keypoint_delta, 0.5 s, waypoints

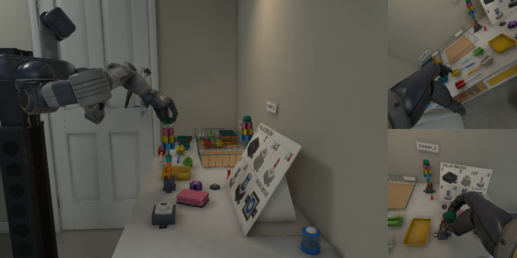R -109 150 1100, 16 91 39, 93 -1 -36, 29, tips 16 23 124, 24 66 125, 6 67 125, -10 42 56, -22 42 51. L -325 134 1552, 0 100 0, -100 0 -3, 96, tips 15 12 123, 21 -106 124, 4 -106 125, -13 -107 122, -28 -104 102. Base. Camera 1204, 0 17 99, 100 2 0

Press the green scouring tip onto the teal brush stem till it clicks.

R500511500514501495486501506t501514497i499493498m500494498r500500500l500500500 L500500499499500501499499501 B500500500
